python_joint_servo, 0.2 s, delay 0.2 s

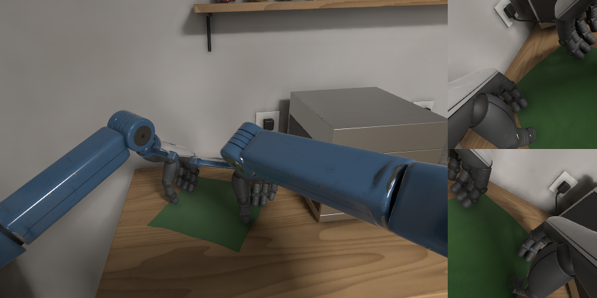R joints 58 8 -90 78 26 -57 61, 733 176 22, 1 -1 -100, 91 41 0, 46, tips 21 33 177, 30 100 178, 6 100 178, -18 101 173, -39 104 155. L joints 3 14 4 105 9 -71 8, 677 375 21, 0 1 -100, -99 -14 0, 46, tips 21 -33 177, 29 -100 178, 6 -100 178, -18 -101 173, -39 -104 155. Torso joints 620. Camera 217 -167 521, 69 56 -46, 62 -78 -3
right.servo_j([1.009, 0.142, -1.573, 1.354, 0.461, -1.001, 1.057])
right.gripper.move(0.046)
right.move_thumb(0.021, 0.033, 0.177)
right.move_index(0.030, 0.100, 0.178)
right.move_middle(0.006, 0.100, 0.178)
right.move_ring(-0.018, 0.101, 0.173)
right.move_little(-0.039, 0.104, 0.155)
left.servo_j([0.045, 0.240, 0.067, 1.838, 0.152, -1.247, 0.142])
left.gripper.move(0.046)
left.move_thumb(0.021, -0.033, 0.177)
left.move_index(0.029, -0.100, 0.178)
left.move_middle(0.006, -0.100, 0.178)
left.move_ring(-0.018, -0.101, 0.173)
left.move_little(-0.039, -0.104, 0.155)
torso.move(0.620)

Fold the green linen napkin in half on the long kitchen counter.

right.servo_j([1.005, 0.142, -1.575, 1.352, 0.451, -0.997, 1.062])
right.move_index(0.030, 0.101, 0.178)
right.move_little(-0.039, 0.103, 0.155)
left.servo_j([0.042, 0.240, 0.067, 1.836, 0.153, -1.243, 0.142])
left.gripper.move(0.045)
left.move_thumb(0.021, -0.034, 0.176)
left.move_index(0.030, -0.100, 0.178)
left.move_middle(0.006, -0.101, 0.178)
left.move_ring(-0.018, -0.099, 0.173)
left.move_little(-0.039, -0.102, 0.155)
